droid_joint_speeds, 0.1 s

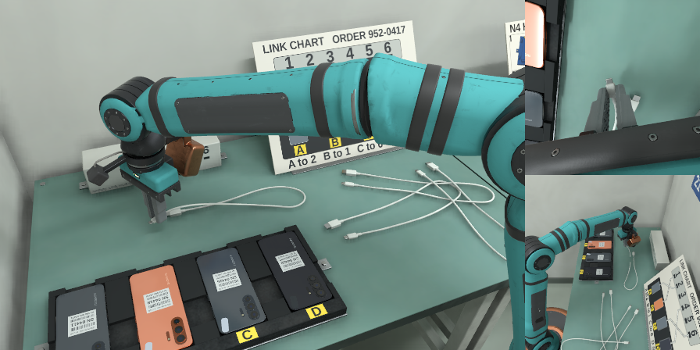R joints -49 15 89 0 75 106, 551 562 878, 0 0 -100, 84 54 0, 11. Camera -71 547 1433, 75 -23 -62, -30 -96 0

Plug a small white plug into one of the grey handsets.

[-0.09, 0.05, -0.09, -0.01, -0.04, -1.15, 1.00]
